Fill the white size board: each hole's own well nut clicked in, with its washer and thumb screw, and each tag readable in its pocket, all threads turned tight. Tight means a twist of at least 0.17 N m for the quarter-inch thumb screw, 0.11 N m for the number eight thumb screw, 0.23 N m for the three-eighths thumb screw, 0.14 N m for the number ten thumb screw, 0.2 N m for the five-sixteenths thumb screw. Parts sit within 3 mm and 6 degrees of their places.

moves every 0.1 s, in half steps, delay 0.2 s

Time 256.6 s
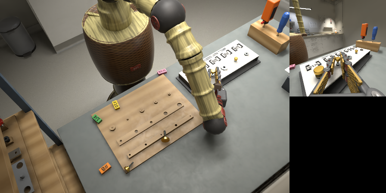C554 R554701418516513598599498484018e503614409

hold
R496496503500500500510
R498496500500500500508
hold
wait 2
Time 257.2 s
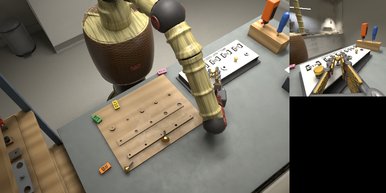C554 R554701418516514598599498484018e503613409

hold
hold
hold
hold
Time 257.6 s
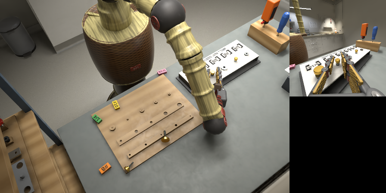C554 R554701418516514598599498484026e503613409

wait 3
R496492503
R496488503
R496480503
R496476501500498498518
R495470497497498494500
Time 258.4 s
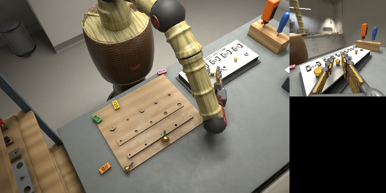C554 R554700418516514598599498484026e503613410

R493470493494498491500
R485472486489496484500
R478474479485492474500
R472476468480488465500
